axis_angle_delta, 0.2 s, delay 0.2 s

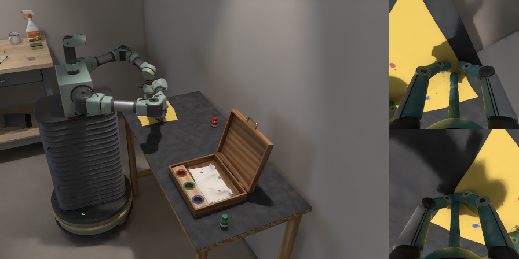R 489 -124 14, 0 -3 -100, -1 100 -3, 1, tips 0 -5 145, 10 5 144, -7 7 145. L 487 106 16, 0 2 -100, -1 100 2, 17, tips 0 17 147, 14 -8 147, -14 -8 147. Base. Camera -55 -1915 1217, 33 76 -56, 92 -38 3

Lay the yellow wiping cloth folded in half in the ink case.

right position: 0.0 0.0 -0.1; gripper: 0.0; thumb: 0.0 0.8 -0.4; index: -1.1 -0.6 -0.5; middle: 0.9 -0.8 -0.6
left position: 0.0 0.0 0.5; rotation: 0.22 0.86 -0.46 0.1; gripper: 5.2; thumb: 0.0 1.5 0.0; index: 2.1 -1.4 0.1; middle: -2.2 -1.4 0.1
base: 0.0 0.0 0.0
